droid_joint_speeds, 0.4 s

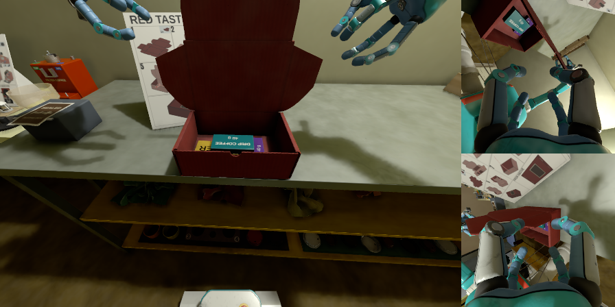R joints 82 72 -87 92 -39 48 -21, 515 -225 222, 11 70 -70, -78 -37 -50, 60, tips 0 -37 123, 36 0 123, 0 36 123, -36 0 123. L joints 99 63 -111 87 0 56 1, 490 155 272, -13 -85 -51, 98 -3 -18, 53, tips 0 33 123, 33 0 124, 0 -33 124, -33 0 123. Torso joints 471. Base. Head 0 43. Camera 160 0 270, 73 0 -68, 0 -100 0

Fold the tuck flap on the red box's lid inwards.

[0.00, 0.00, 0.00, 0.00, 0.00, 0.00, 0.00, 0.53, 0.000, 0.000, 0.000, 0.000, 0.000, 0.000, 0.000, 0.000, 0.000, 0.000, 0.000, 0.000, -0.06, -0.14, -0.07, -0.18, 0.63, -0.03, 0.73, 0.58, 0.000, 0.000, 0.000, 0.000, 0.000, 0.000, 0.000, 0.000, 0.000, 0.000, 0.000, 0.000, -0.002, 0.000, 0.000, -0.002, 0.00, 0.00]
